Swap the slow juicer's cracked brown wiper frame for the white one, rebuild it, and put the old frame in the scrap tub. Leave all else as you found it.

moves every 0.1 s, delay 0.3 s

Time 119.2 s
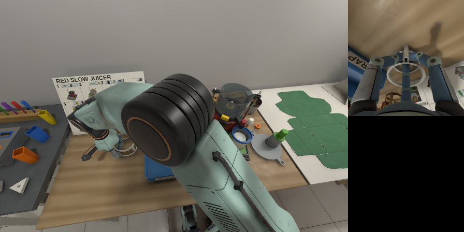C552 R431649318502600502451500587018t500483646i515509646m486508646e495542281 E492551

hold
R500490500
R501480500
R504478504500499500500
R508482509500498500500
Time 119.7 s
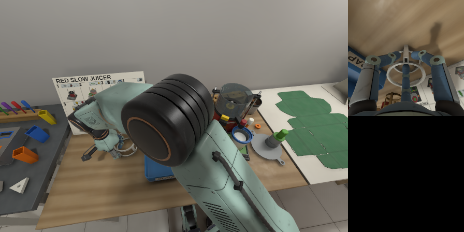C552 R431650318502600502451500587028t500478646i519511646m481511646e495542281 E492551

R515487517500496500500
R522490524500495500500
R529490532499494500500
R533489537499493500500
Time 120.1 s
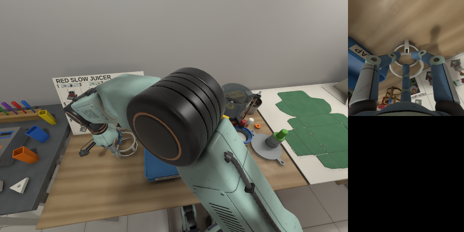C552 R433641320502600502450499586028t500478646i519511646m481511646e499539280 E492551

R535488540500492500500
R536488540500492500500
R535489538500493500500
R535489540500493500500
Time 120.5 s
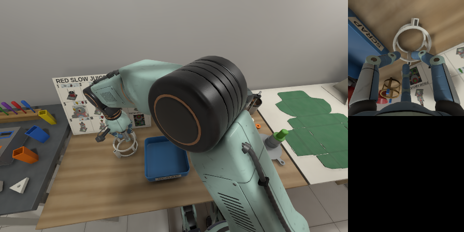C552 R445637332501600501442500582028t500478646i519511646m481511646e506537284 E492551

R535491539500492500500
R535494540500492500500
R535497540500492499500
R534500538501493500500
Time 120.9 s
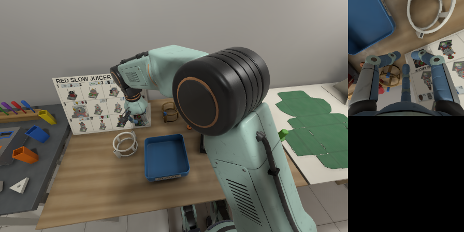C552 R460632350501600500433500574028t500478646i519511646m481511646e513536289 E492551

R529503533501494500500
R526504529500495500500
R527508531500494500500
R532512536500493500500
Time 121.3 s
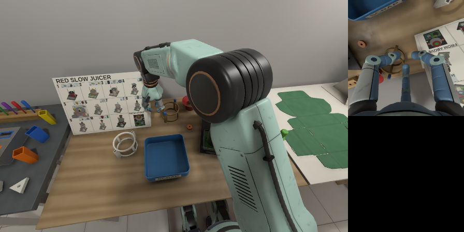C552 R476630367500600500425500566028t500478646i519511646m481511646e519540296 E492551

R533514537500493500500
R531513535501493500500
R526510528501494500500
R518506520
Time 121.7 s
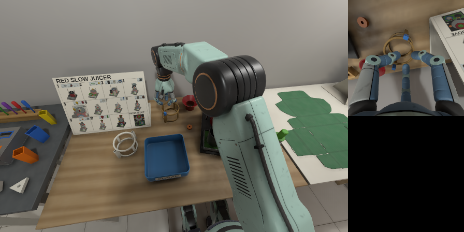C552 R488633381500600500419500558028t500478646i519511646m481511646e522547305 E492551

R508503510500498500500
hold
hold
R500500500
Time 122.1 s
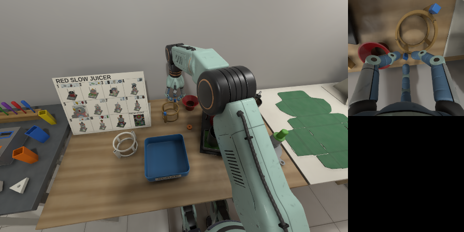C552 R499638393500600500414500552028t500478646i519511646m481511646e526557312 E492551

R500501500
R500506501501498499500
R500511502501496500500
R500515501500497500500
R501515501
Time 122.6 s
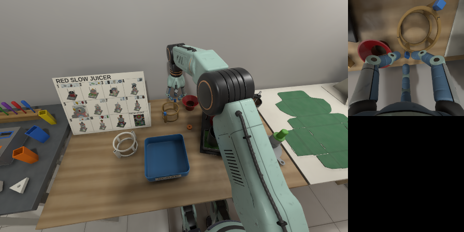C552 R500638394500600500414500551028t500478646i519511646m481511646e526558313 E492551

R500508501
hold
R500500500
Rt500505500i496498500m504498500
